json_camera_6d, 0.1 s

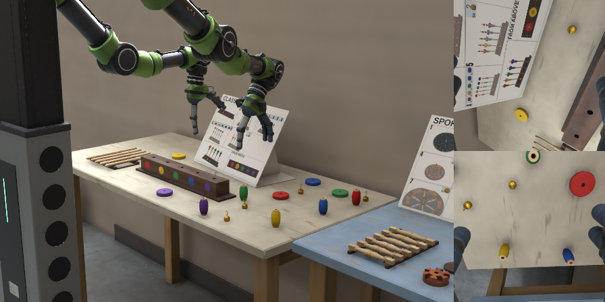R 87 -33 2083, 1 96 27, 71 -20 67, 116, tips 0 -67 146, 12 66 147, -12 66 147. L -66 -120 2340, 34 76 56, -61 63 -48, 126, tips 0 75 145, 12 -74 147, -12 -74 147. Base. Camera 740, 0 -96 -26
{"right": {"position": [0.087, -0.033, 2.083], "rotation": [-0.701, -0.186, 0.688, 0.713, -0.197, 0.673], "gripper": 0.116, "thumb": [0.000, -0.067, 0.146], "index": [0.012, 0.066, 0.147], "middle": [-0.012, 0.066, 0.147]}, "left": {"position": [-0.066, -0.120, 2.340], "rotation": [0.716, 0.182, -0.674, -0.612, 0.627, -0.481], "gripper": 0.126, "thumb": [0.000, 0.075, 0.145], "index": [0.012, -0.074, 0.147], "middle": [-0.012, -0.074, 0.147]}, "base": [0.000, 0.000, 0.000]}

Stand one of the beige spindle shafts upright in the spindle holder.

{"right": {"position": [0.070, -0.010, 2.098], "rotation": [-0.610, -0.235, 0.757, 0.791, -0.241, 0.563], "gripper": 0.099, "thumb": [0.000, -0.057, 0.145], "index": [0.012, 0.056, 0.146], "middle": [-0.012, 0.056, 0.146]}, "left": {"position": [-0.066, -0.121, 2.340], "rotation": [0.716, 0.182, -0.674, -0.612, 0.629, -0.480], "gripper": 0.126, "thumb": [0.000, 0.075, 0.145], "index": [0.012, -0.074, 0.147], "middle": [-0.012, -0.074, 0.147]}, "base": [0.000, 0.000, 0.000]}
